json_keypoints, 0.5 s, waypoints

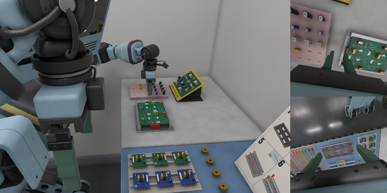R 318 -385 347, 0 0 -100, 0 100 0, 110. L 515 352 76, 1 0 -100, 0 -100 0, 29. Base. Camera 392 -643 570, 9 88 -47, 100 -10 1
{"right": {"points": [317.7, -385.1, 466.5, 317.8, -450.1, 346.5, 317.8, -320.1, 346.5]}, "left": {"points": [514.3, 352.8, 196.0, 515.0, 327.5, 76.1, 515.2, 377.0, 75.8]}, "base": [0.0, 0.0, 0.000]}

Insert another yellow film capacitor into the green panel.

{"right": {"points": [317.1, -384.7, 467.0, 317.3, -449.7, 347.0, 317.3, -319.7, 346.9]}, "left": {"points": [482.6, 483.5, 177.5, 484.2, 458.5, 57.5, 484.4, 508.0, 57.4]}, "base": [-0.4, 0.2, 0.000]}
